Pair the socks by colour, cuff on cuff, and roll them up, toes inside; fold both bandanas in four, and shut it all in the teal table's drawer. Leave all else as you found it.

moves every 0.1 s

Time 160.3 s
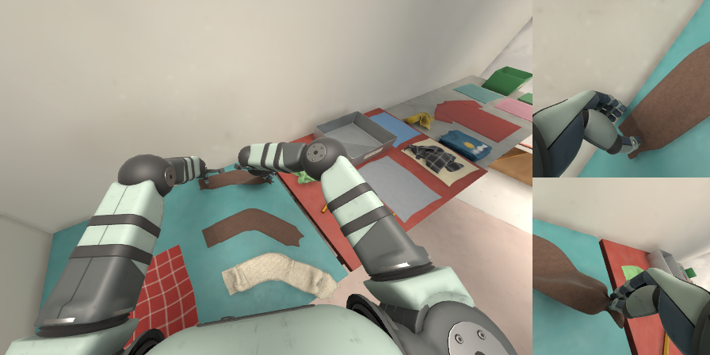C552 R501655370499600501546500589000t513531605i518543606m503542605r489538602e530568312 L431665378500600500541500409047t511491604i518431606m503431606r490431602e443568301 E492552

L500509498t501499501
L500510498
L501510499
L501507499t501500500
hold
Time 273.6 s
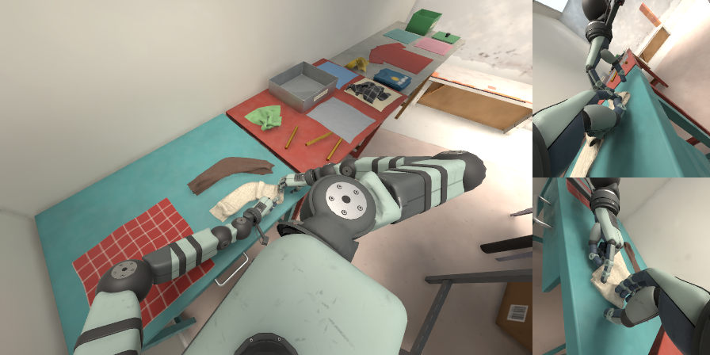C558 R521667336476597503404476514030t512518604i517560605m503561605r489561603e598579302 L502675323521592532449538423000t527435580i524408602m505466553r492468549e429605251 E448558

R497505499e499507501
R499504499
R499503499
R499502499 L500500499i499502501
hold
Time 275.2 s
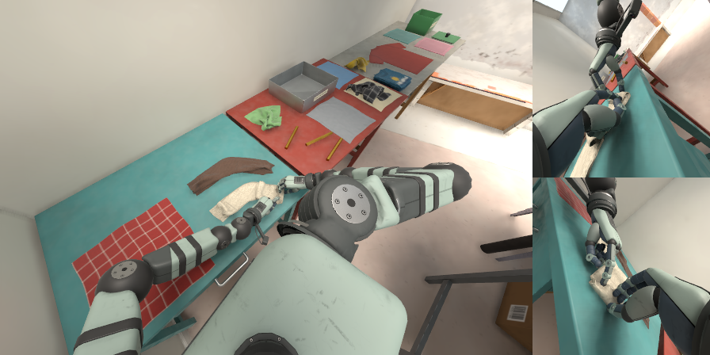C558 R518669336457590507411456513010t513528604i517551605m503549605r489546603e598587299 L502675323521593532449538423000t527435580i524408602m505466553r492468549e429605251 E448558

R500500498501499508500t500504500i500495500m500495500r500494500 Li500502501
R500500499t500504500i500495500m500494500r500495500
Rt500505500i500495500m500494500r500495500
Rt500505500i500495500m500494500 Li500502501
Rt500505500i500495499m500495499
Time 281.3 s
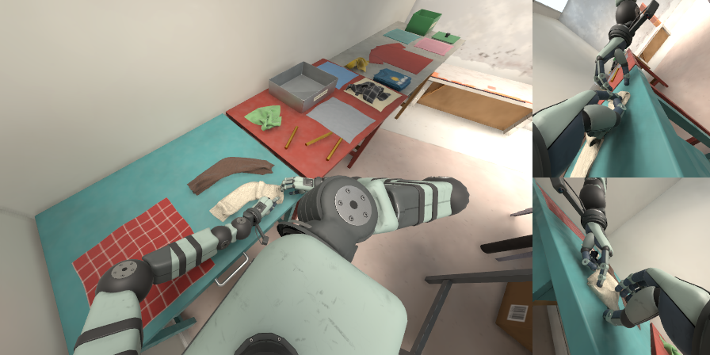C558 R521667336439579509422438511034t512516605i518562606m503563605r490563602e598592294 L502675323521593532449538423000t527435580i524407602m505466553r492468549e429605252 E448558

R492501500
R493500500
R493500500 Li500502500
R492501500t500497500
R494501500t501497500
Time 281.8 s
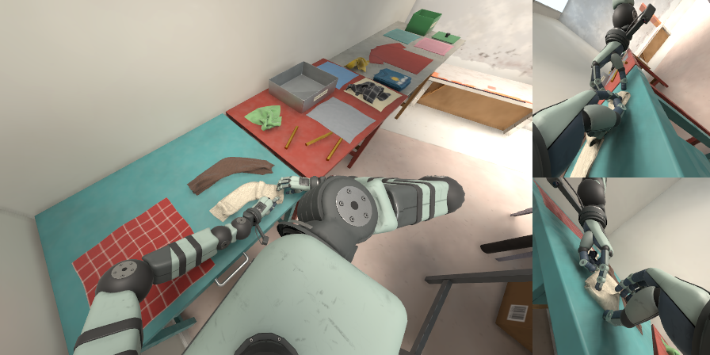C558 R517667336439579509422438511035t512515605i518562606m503563605r490563602e597593295 L502675323521592532449538423000t527435580i524408602m505466553r492468549e429605251 E448558

R497500500
Rt501498500
hold
hold
R499500499t500499500
R496500499
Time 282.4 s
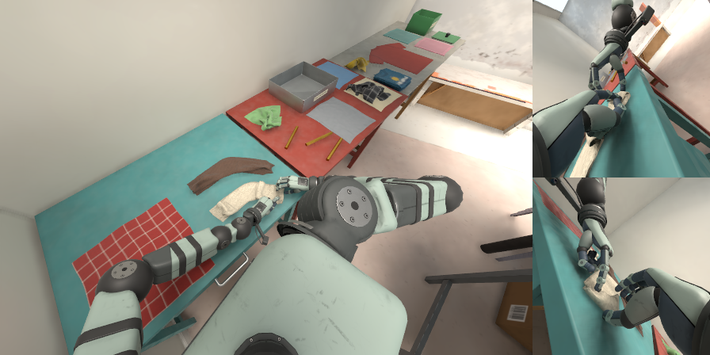C558 R516667336439579509422438511035t513515605i518562606m503563605r490563602e597593295 L502675323521593532449538423000t527435580i524408602m505466553r492468549e429605251 E448558

R494500499
R494500500t500499500
R494500500t500499500
R494500500t500500501
R496500500t500500501
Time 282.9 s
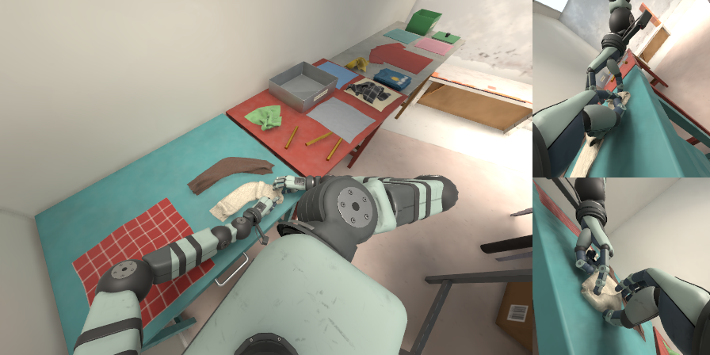C558 R513667337439579509422438511035t513516605i518562606m503563605r490563602e596595297 L502675323521593532449538423000t527435580i524408602m505466553r492468549e429605251 E448558

R498500499t500500501 Li500502501
Rt500499499
Rt500499499
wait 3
R500500499499500495500t500502500i500495499m500497500r500496500
R500501499498500489500t500504500m500495500r500495500
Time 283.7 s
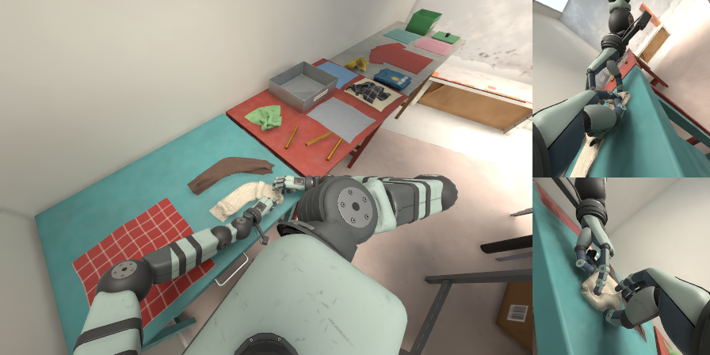C558 R513667337441581509420441511033t513516604i518562606m503562605r490562602e596594297 L502675323521593532449538423000t527435580i524408602m505466553r492468549e429605251 E448558

R500501499498500486500
R500501499498500486500t500499500i499500500m501500500r500497500 Li500501501
R499501499498500486500t500504500i500497500m500499500r500495500
R498501500498500485500t501510498i500494499m500498499
R497501500498500484500t501513497i500492498m500496499
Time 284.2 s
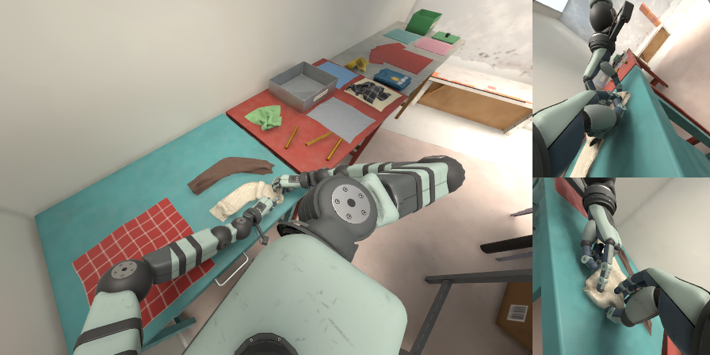C558 R513669337466594505407465513023t513522604i518556605m503558605r490555602e596585305 L502675323521592532449538423000t527435580i524407602m505466553r492468549e429605251 E448558

R497501499498500486500t501512497i500493498m500496499r500497500
R498501499499500491500t500506499i500496500m500497500r500497500
Rt500499501i500500501r500497500 Li500502501
Rt499497501r500497500
Rt499497501m500499500r500497500
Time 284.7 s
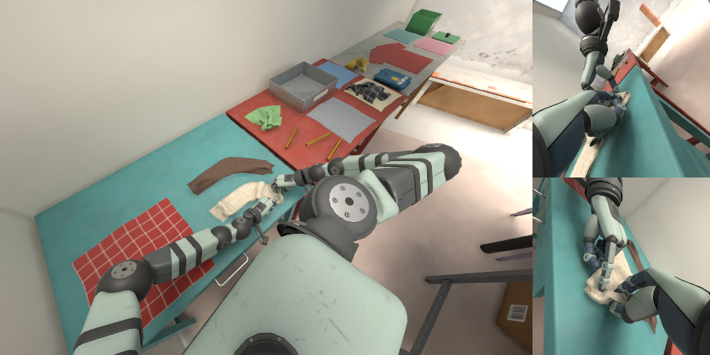C558 R513670337479598503403479514010t514530602i518550604m503554604r490551602e594582309 L502675323521592532449538423000t527435580i524407602m505466553r492468549e429605251 E448558

Rt500497501 Li500502500
R500499499t500497501 Li500501500
Rt500497501i500501501r500499500 Li500502500
Rm500500501
R500500499
R500501499r500499500 Li499502500
R500501499m500499500
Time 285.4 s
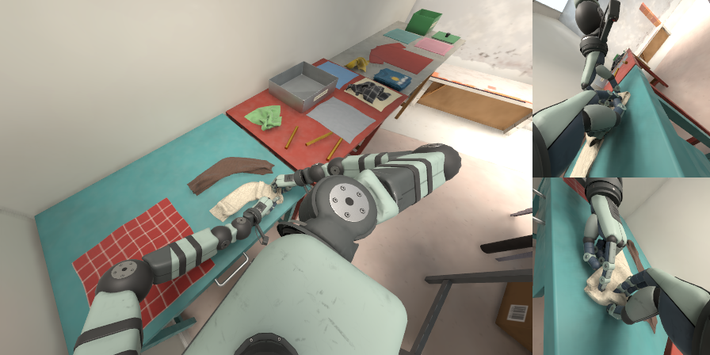C558 R513670337479598503403479514015t513525604i518552605m503553605r490548602e594583309 L502675323521593532449538423000t527435580i524408602m505466553r492468549e429605251 E448558

Rr500499500
Li500502501
R500501499
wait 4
Rt500502500i500498500m500499500 Li501502501
Rt500506499i500496499m500498499
Rt501511497i500493498m500497499
R500500499t501513496i500493497m500496498r500499500
hold
Ri499495498m500497499r500498500
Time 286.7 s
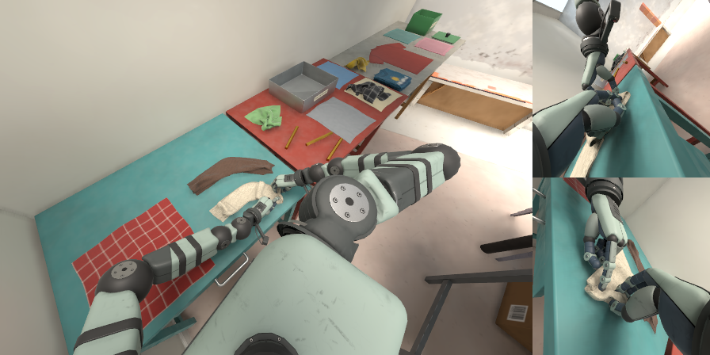C558 R513670337479598503403479514004t513532603i518548604m503550604r490547602e594583309 L502675323521592532449538423000t527435580i524408602m505466553r492468549e429605251 E448558

R501500498 Li500502501
hold
R500501499
hold
hold
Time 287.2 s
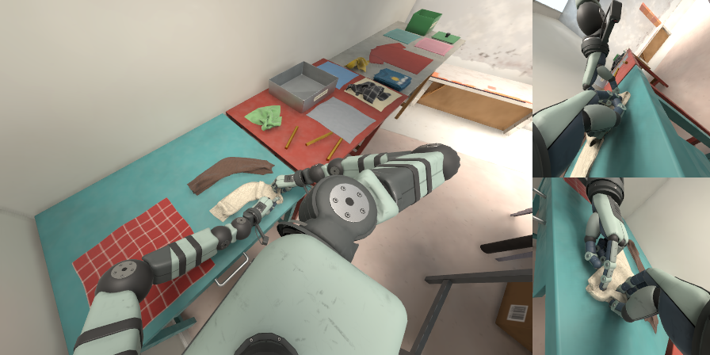C558 R513671337479598503403479514004t513532603i517548604m503549604r490546602e594583310 L502675323521592532449538423000t527435580i524408602m505466553r492468549e429605251 E448558

hold
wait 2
L500496496
L499493493
Rm500497500 L499491492
L499491491500499500500i500499500
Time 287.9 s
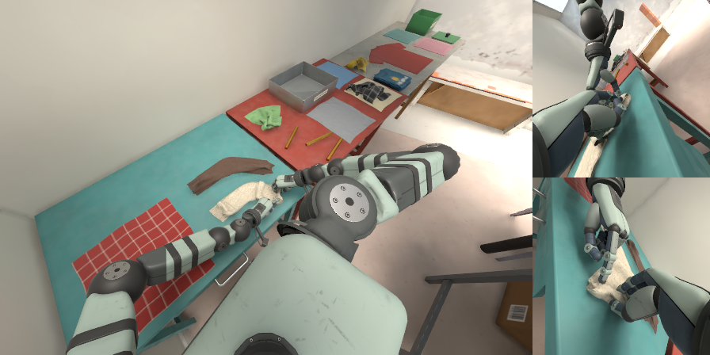C558 R513671337479598503403479514004t513532602i517548604m503549604r490546602e594583310 L502672320521593532449538423000t527435580i524409603m505466553r492468549e427603251 E448558

R501497499500501498500i500494498 L496492486499497500500i500499499
R501494499500501496500t501508497r500499500 L492494481499495500500i500499499
R501492498499500496500 L492495478500495500500
R501491499499500496500t501509497i500493498 L491495477500495500500i500499500
R501491498499500496500 L491495477500494500500e487503488
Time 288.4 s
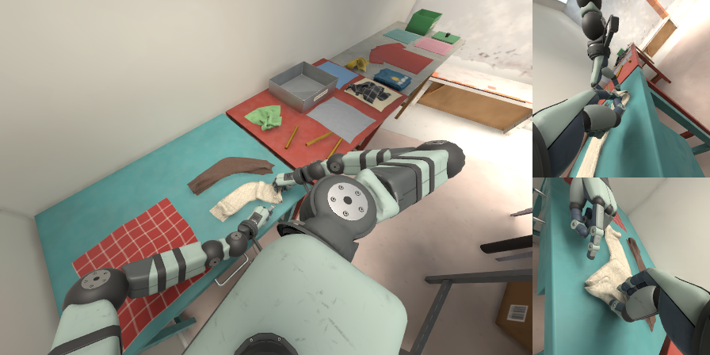C558 R514667337486599502402486515004t513532603i517548604m503548605r490545602e595580310 L497669310518593533457537418000t527435580i524408602m505466553r492468549e420601247 E448558

R501492499500500496500r500499500 L492495478500494500500e489505488
R501492499500500496500m500497499 L492496478500494500500
R501491499500500495500t501510497 L492496480500495500500
R499490498499500492500 L495497487500497500500
R497489499498500488500r500499500
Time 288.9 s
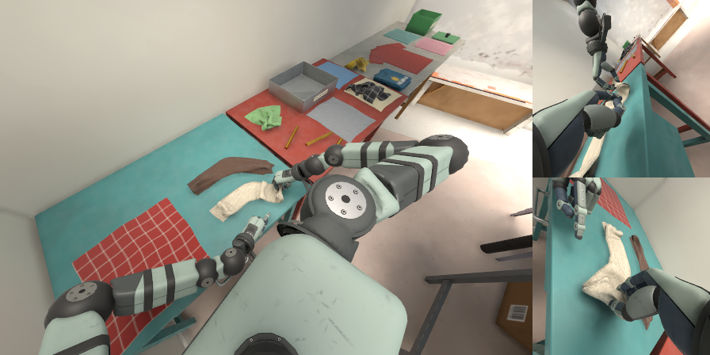C558 R514663337497600501401497515003t513532603i517547605m503548605r490544603e594577311 L494667301515593534464537414000t527435580i524408602m505466553r492468549e415603242 E448558

R496489500497500487500i500492498m501497499
R497488499497500486500
R497488498498500487500r500499499
R497488498499500487500t501512496m500496499r500498499
R497488499498500486500
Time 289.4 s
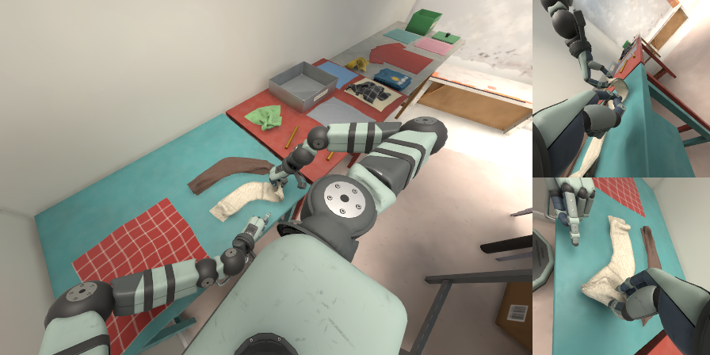C558 R514657337523597497404523514003t513531604i518547605m504547605r490543602e587575322 L494667301515593534464537414000t527435580i524408602m505466553r492468549e415603241 E448558

R497488499498500486500i499492497
R497489499498500486500r500499500
R497490499498500487500
R498493499499500492500r500499500
hold
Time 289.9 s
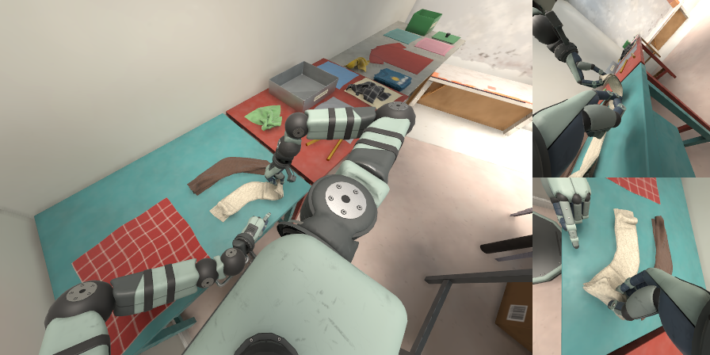C558 R513652337542591494410542513003t513531604i518546605m503546605r490542602e576574334 L494667301515593534464537414000t527435580i524408602m505466553r492468549e416603241 E448558

Rt501513495
R501499498
hold
hold
hold
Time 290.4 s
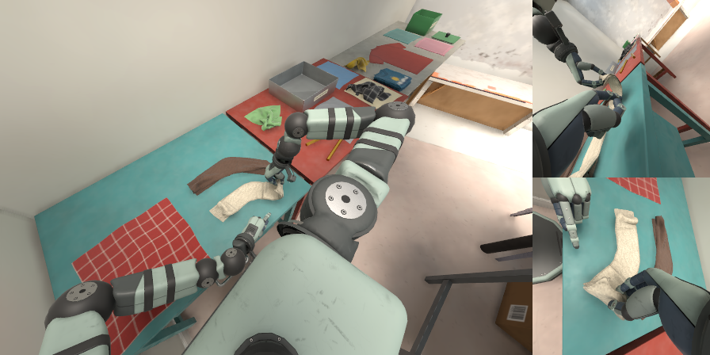C558 R513652337542591494410542513003t513531604i518546605m503546605r490542602e575574334 L494667301515593534464537414000t527435580i524408602m505466553r492468549e415603241 E448558

hold
R499500498500500498500
R497502498500500496500 L501499500
R495503499499500494500 L501499502
R495504500499500492500 L500499502
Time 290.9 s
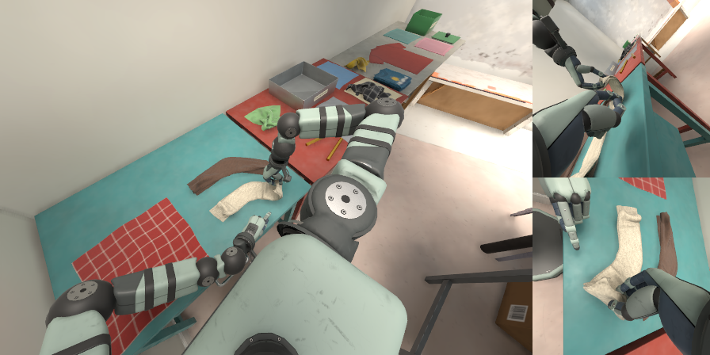C558 R512653337548587493414549513003t513531604i518546605m503546605r490542602e571574338 L494667302515593534464537414000t527435580i524408602m505466553r492468549e415603242 E448558

R495504499499500493500 L500499501
R495504498499500493500 L500499501
R496503498499500493500 L501498501501500501500
R496503499499500493500 L501498501
R495504499499500493500 L501499501
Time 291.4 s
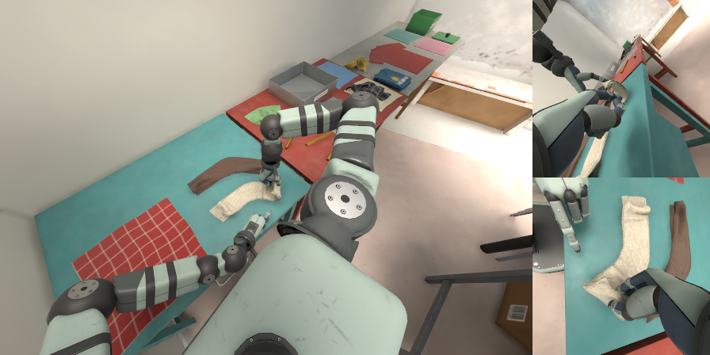C558 R510655337560580491421560511003t513531604i518546605m503546605r490542602e559574344 L494667303514593534464537415000t527435580i524408602m505466553r492468549e416602242 E448558

R495504499499500493500 L500499502
R495504499499500493500 L500498501
R495504499499500493500e476497508 L501498501
R495504499500500493500e476496506 L501499501
R496503499500500494500e479498505 L501499501
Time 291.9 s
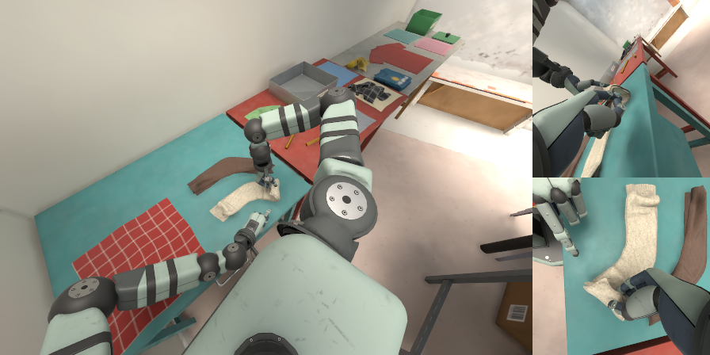C558 R508658337570571490430570510003t513531604i518546605m503546605r490542602e546574349 L495666305514593534464537415000t527435580i524408602m505466553r492468549e417602243 E448558

R497504499499500495500e482499504 L501499501
R497504499499500496500 L500499502
R496505499500500496500 L500500502
R497505499500500496500 L500500502
R497504499499500496500 L501500501
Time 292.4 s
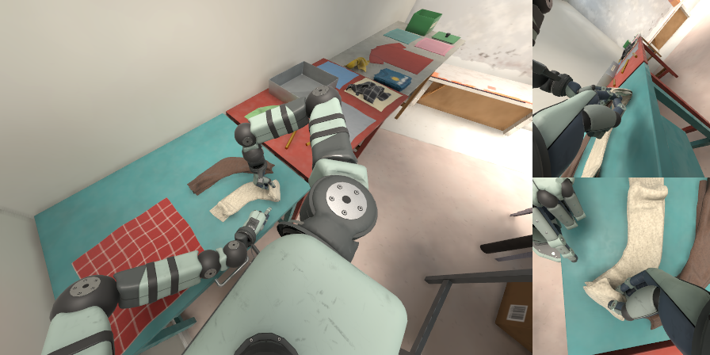C558 R506660337575566489435576510003t513531604i518546605m503546605r490542602e537574350 L495666306514593534464537415000t527435580i524408602m505466553r492468549e417602244 E448558

R497504499499500496500 L501499501
R497505499500500496500e483498501 L501499501
R497505499500500496500 L500499502
R496504499500500496500
R497504499499500496500 L501500501
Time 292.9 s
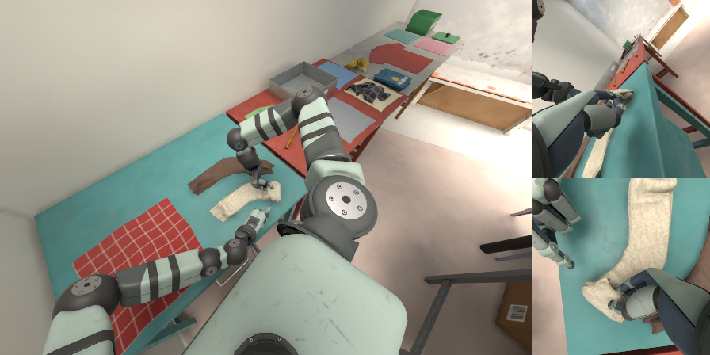C558 R505663338580559488442581509003t513531604i518546605m503546605r490542602e529575351 L495666307514593534464537415000t527435580i524408602m505466553r492468549e418602244 E448558

R497504499499500496500 L501500502
R497504499500500496500e481500500 L501499502
R497505499500500496500 L501499502
R497504499499500496500 L501499501
R497504499499500495500 L501499501
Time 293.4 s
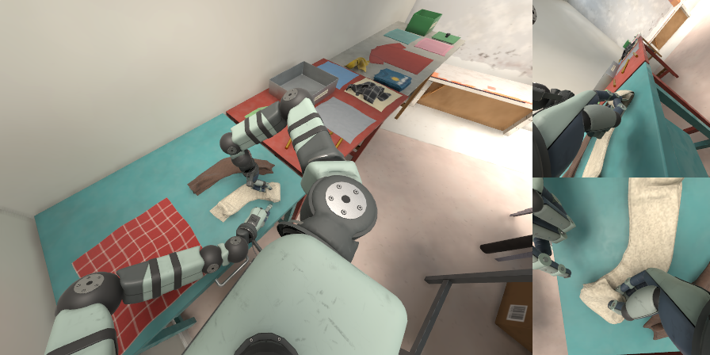C558 R503666338585552487449586507003t513531604i518546605m503546605r490542602e521575350 L496666309514593534464537415000t527435580i524408602m505466553r492468549e419602245 E448558

R498503499 L500500501
hold
hold
hold
hold
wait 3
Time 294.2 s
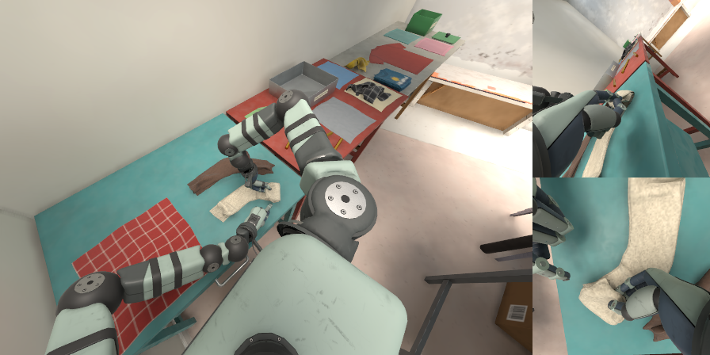C558 R503666338586550488450586507003t513531604i518546605m503546605r490542602e518576350 L496667310514593534464537415000t527435580i524408602m505466553r492468549e419602245 E448558

L501501508e503503501
L502502518
R500499499 L503503522
L502504520501501499500
L501506512
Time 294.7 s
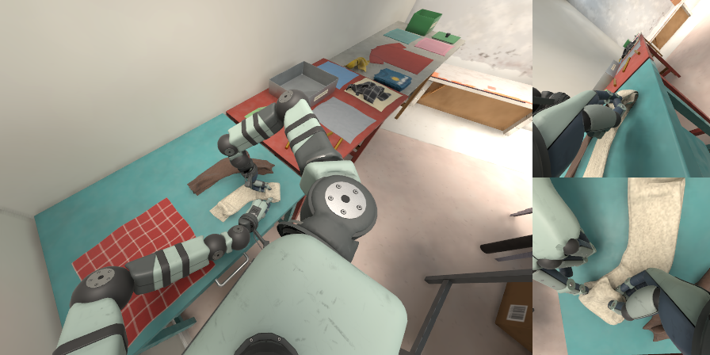C558 R503666338586550488450586507003t513531604i518546605m503546605r490542602e518576350 L496668318515593534463538415000t527435580i524408602m505466553r492468549e423603248 E448558

L500508505
L499509501
L499510500
L500510501
L500509501
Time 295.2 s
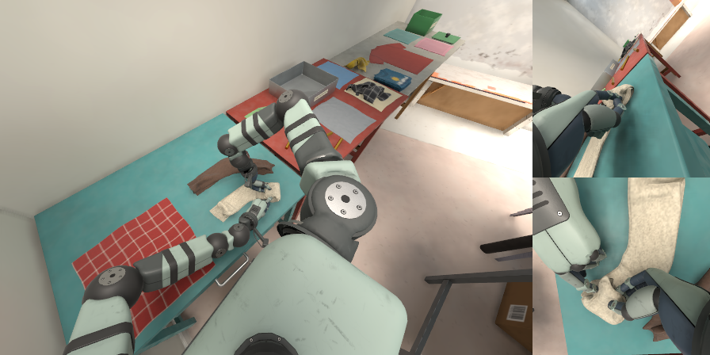C558 R503666338586550488450586507003t513531604i518546605m503546605r490542602e518576350 L496673321515592535463538415000t527435580i524408602m505466553r492468549e426605248 E448558

L499506500
Rm500497499
hold
Ri499492497
R500499499 Li499502500
R497498499t500506498i500499499m500503500r499506501e495497499
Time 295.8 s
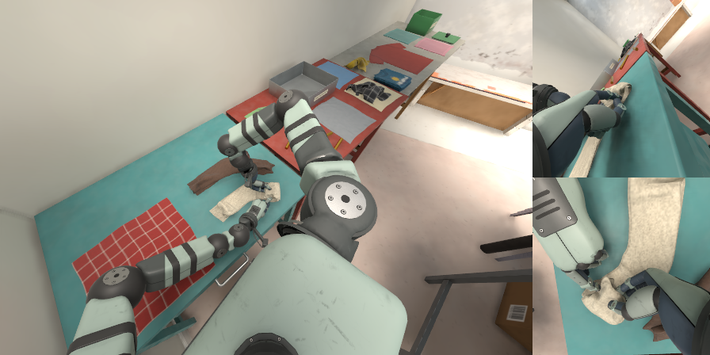C558 R503666338586550488450586507003t513531604i518546605m503546605r490542602e518576350 L496675321515592535463538415000t527435580i524407602m505466553r492468549e426606248 E448558

R495497500t499492500i500511500m500513501r499516501e491494499
R494496500501500501500t499483500i500519500m500519500r500520500e492491499
R493496500501500502500t499480501i500519500m500518500
R493495500501499504500t500486501i500512500m500513500r501509499
R493494500501500507500t500494500i500504500m500511500r500507500e507491501
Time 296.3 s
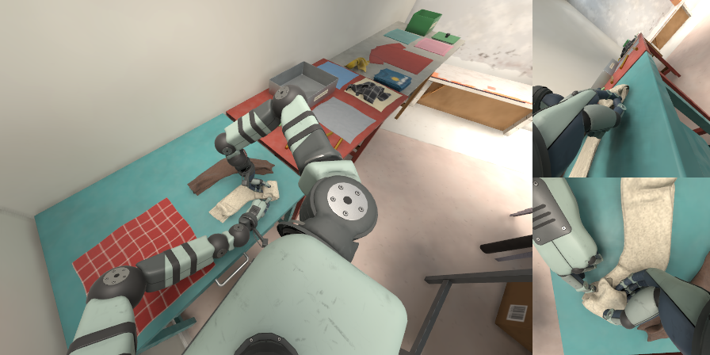C558 R500665339585552488449585508034t512516604i518564605m503561604r489561602e516573350 L496675321515592535463538415000t527435580i524408602m505466553r492468549e426606248 E448558

R493493500501500508500m500509500e509489501 L501499499i501500500e500503499
R494494500501500507500r500503500e510491502
R497496499501500504500e506496501
Rm500497501e500497500
Rm500496501
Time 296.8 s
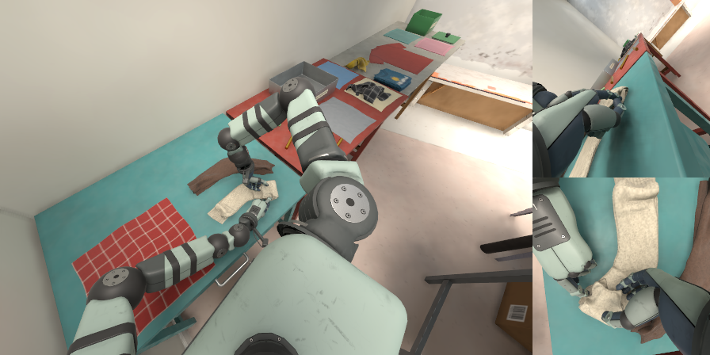C558 R497663339578561489440579509043t513513604i518566605m503571605r489566602e519568350 L496675321515592535463538415000t527435580i524408602m505466553r492468549e426607248 E448558

Rm500496500
Rm500497500
R499499499t500498500i500502500m500501500r500502500 L500499498
R497497499t500494500i500506500m500505500r500506500 L501495495
R495495499t500491500i500509500m500509500r500509500 L501491492
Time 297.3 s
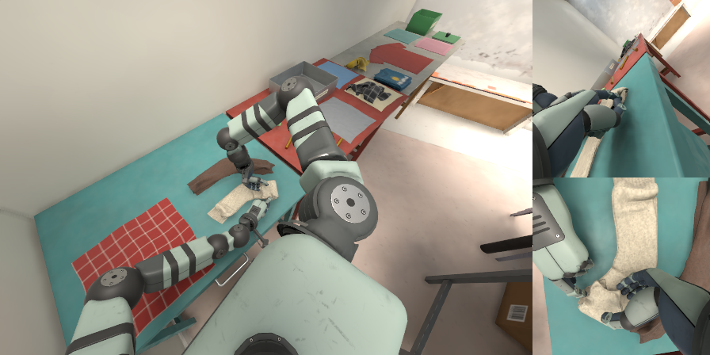C558 R496662339578561489440579509048t512510604i518570605m503570605r489570602e519568350 L496674320515592535463538415000t527435580i524408602m505466553r492468549e426606247 E448558

R493495499t500489500i500511500m500511500r500511500e493494499 L501489490
R494494499500500502500t500488500i500511500m500511500r500511500e494490498 L501489490500499501500
R500494498500498507500t500488500i500511500m500511500r500511500e513491501 L500491487500496501500
R506493495501495512500e532496503 L499494484500494500500
R509493494501494515500 L498495483500493500500
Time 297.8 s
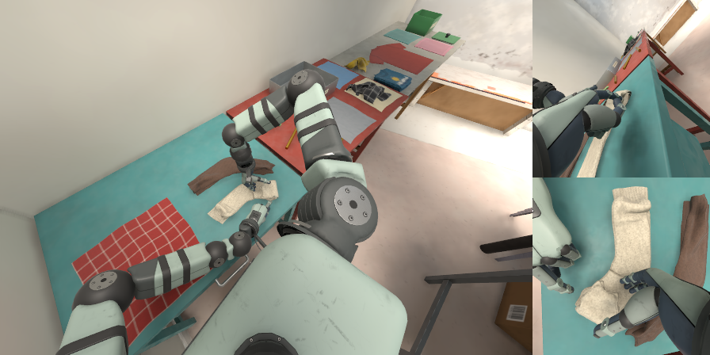C558 R495660338570571493430571506080t512493604i518586605m503585605r489585602e525564350 L496669313513593536469538413000t527435580i525408602m505466553r492468549e423605246 E448558

R508493494501494516500 L498494483500492500500
R507493494501495516500 L497494483500492500500
R507493494500495515500 L497495483500493500500
R508493494500494515500 L496495483500493500500
R508494494501494516500 L497495484500493500500e499503497
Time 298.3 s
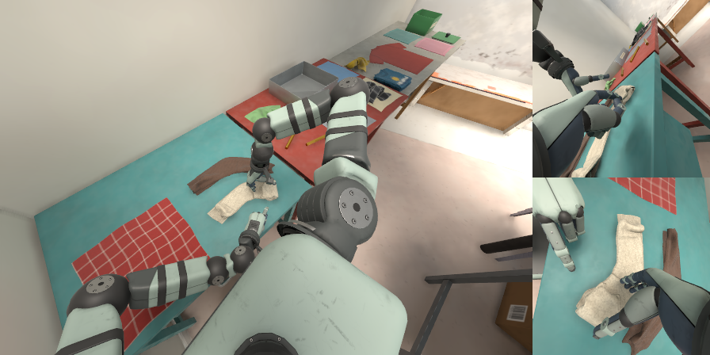C558 R498657336547588500412547498080t512493604i518586605m503585605r489586602e551567347 L494666305507593537481538409000t527435580i525408602m505466553r492468549e420605244 E448558

R508498496500495515500 L498497488500494500500
R510502499499495514500 L498500493500495500500
R510504501499496514500 L498501497500497500500
R509504501498496514500 L499501497500497500500
R510504501498495514500 L499501496500497501500
